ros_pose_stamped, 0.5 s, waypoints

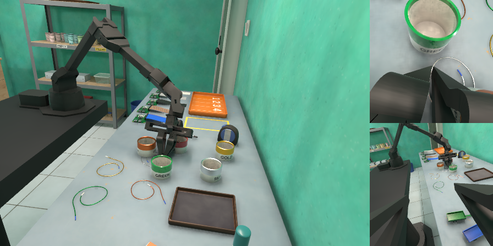R 307 -283 221, 14 95 -29, 99 -12 9, 66. L 523 196 14, -8 -55 -83, -99 12 1, 2. Camera 624 -410 407, -6 91 -40, 99 10 7
right_pose: {position: {x: 0.3070, y: -0.2831, z: 0.2211}, orientation: {x: -0.585, y: -0.552, z: -0.469, w: 0.366}}
right_gripper: {position: 0.0660}
left_pose: {position: {x: 0.5228, y: 0.1959, z: 0.0144}, orientation: {x: 0.634, y: -0.715, z: 0.189, w: 0.224}}
left_gripper: {position: 0.0016}

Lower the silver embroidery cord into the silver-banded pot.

right_pose: {position: {x: 0.3071, y: -0.2832, z: 0.2210}, orientation: {x: -0.585, y: -0.551, z: -0.469, w: 0.366}}
left_pose: {position: {x: 0.5007, y: 0.2191, z: 0.1023}, orientation: {x: 0.641, y: -0.704, z: 0.203, w: 0.228}}
left_gripper: {position: 0.0015}
